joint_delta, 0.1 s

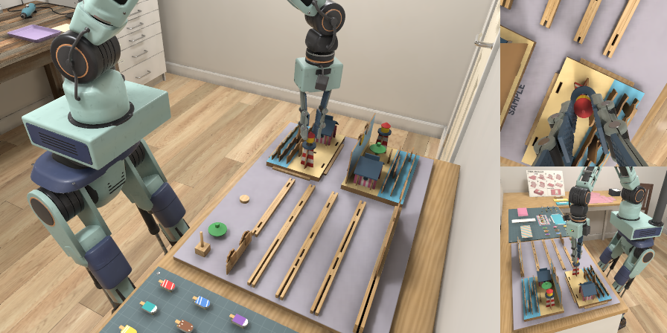R joints -13 35 24 100 -18 49 -85, 462 262 140, 0 0 -100, -76 -65 0, 21. Torso joints 375. Base. Camera 718 -564 662, -37 71 -60, 88 47 1

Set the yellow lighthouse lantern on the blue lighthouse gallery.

R499504498502497494502479
